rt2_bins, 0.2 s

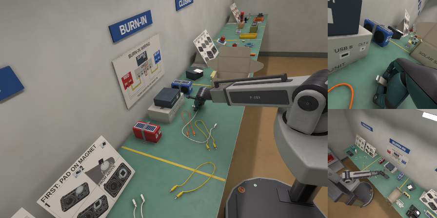R 534 -426 -3, 25 0 -97, 2 -100 0, 9, tips 18 28 104, 18 68 105, 6 36 87, -8 31 78, -18 32 70. Base. Camera 373 633 785, 29 -76 -58, -96 -25 -15

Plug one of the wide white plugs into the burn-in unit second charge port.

0 128 128 128 128 128 128 229 128 128 128 128 128 128 128 128 128 127 128 129 128 128 128 128 128 128
